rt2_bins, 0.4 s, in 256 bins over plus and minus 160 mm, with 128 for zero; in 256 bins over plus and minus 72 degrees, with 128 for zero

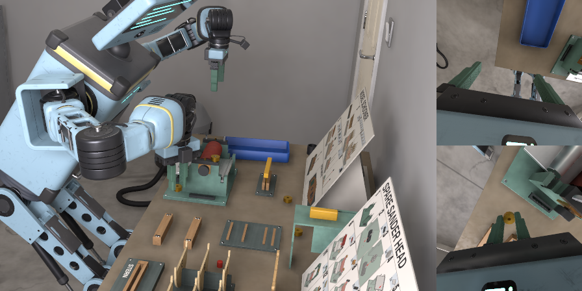R 376 -220 73, 1 0 -100, 67 74 1, 23. L 385 281 211, 0 0 -100, 0 -100 0, 110. Base. Camera 699 -1559 752, -15 91 -38, 98 18 4

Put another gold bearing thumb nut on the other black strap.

0 146 177 198 128 127 171 220 128 128 128 128 128 128 0 128 128 128
